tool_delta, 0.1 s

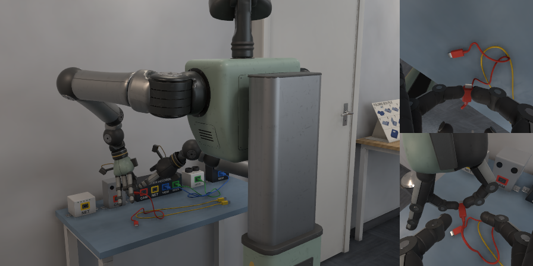R -215 485 1470, -79 59 19, 23 0 97, 38, tips 0 -29 145, 23 100 131, 0 27 146, -23 100 132. L -260 528 1469, 27 96 -4, 13 0 99, 7, tips 0 15 128, 23 -89 140, 0 -10 131, -23 -88 141. Base. Camera 1423, 0 20 98, 100 1 0

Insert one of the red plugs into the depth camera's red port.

R499499508501500500499t500500499i500503497m500500500r500504496 L503507497502501509493t500494497i500500500m500511493r500500499 B500500500
